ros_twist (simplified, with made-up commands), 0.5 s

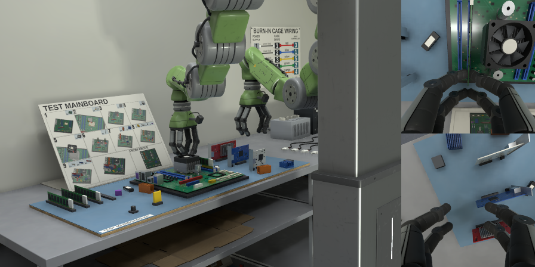R 492 -335 980, 0 0 -100, 26 97 0, 56, tips 19 -36 146, 18 36 147, -18 36 147, -18 -36 147. L 577 -77 928, -2 0 -100, -1 100 0, 0, tips 18 7 146, 18 -7 147, -18 -5 145, -18 5 145. Base. Camera -613 968 1258, 72 -68 -16, -69 -72 -4

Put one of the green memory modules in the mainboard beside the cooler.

right_twist: {linear: {x: 0.000, y: 0.000, z: 0.000}, angular: {x: 0.00, y: 0.00, z: 0.00}}
right_gripper: {position: 0.056}
right_thumb: {thumb_x: 0.000, thumb_y: 0.000, thumb_z: 0.000}
right_index: {index_x: 0.000, index_y: 0.000, index_z: 0.000}
right_middle: {middle_x: 0.000, middle_y: 0.000, middle_z: 0.000}
right_ring: {ring_x: 0.000, ring_y: 0.000, ring_z: 0.000}
left_twist: {linear: {x: -0.001, y: 0.000, z: -0.019}, angular: {x: 0.00, y: 0.00, z: 0.00}}
left_gripper: {position: 0.000}
left_thumb: {thumb_x: 0.000, thumb_y: 0.000, thumb_z: 0.000}
left_index: {index_x: -0.002, index_y: 0.000, index_z: 0.000}
left_middle: {middle_x: 0.000, middle_y: 0.000, middle_z: 0.000}
left_ring: {ring_x: 0.000, ring_y: 0.000, ring_z: 0.000}
cmd_vel: {linear: {x: 0.000, y: 0.000}, angular: {z: 0.000}}
